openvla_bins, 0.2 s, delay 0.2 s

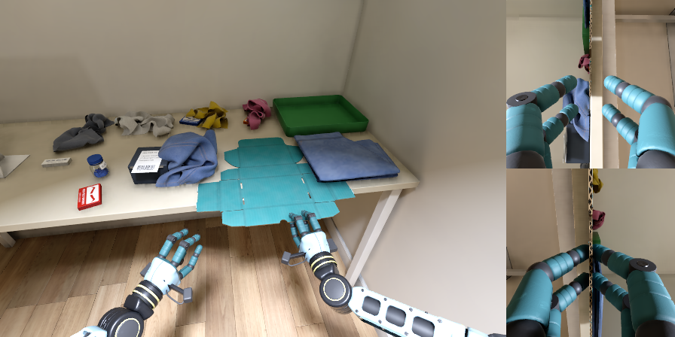R 127 137 702, -25 -60 76, -1 -79 -62, 0, tips 19 -6 130, 19 6 130, -19 6 130, -19 -6 130. L -159 187 639, 44 -55 70, 0 79 62, 28, tips 19 22 131, 19 -22 131, -19 -22 131, -19 22 131. Base. Head -9 38. Camera 1323, 0 -79 -62

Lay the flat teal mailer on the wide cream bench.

128 137 116 129 125 128 0 128 128 128 128 128 128 128 128 128 128 128 128 128 128 128 128 128 128 64 128 128 128 128 128 128 128 128 128 128 128 128 128 128 128 128 128
